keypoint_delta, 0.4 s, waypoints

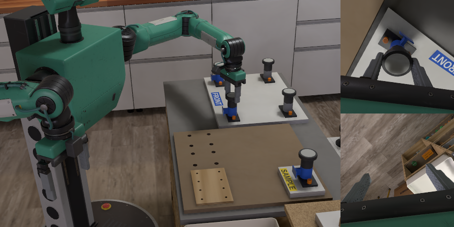R -261 612 830, 0 100 0, 46 0 89, 110. L 206 835 1633, 0 100 -1, -47 1 88, 55. Base. Camera 942, -3 48 88, 100 5 0

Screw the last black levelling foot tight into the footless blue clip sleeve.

R500500500 L500501500556499493442500506 B500500500
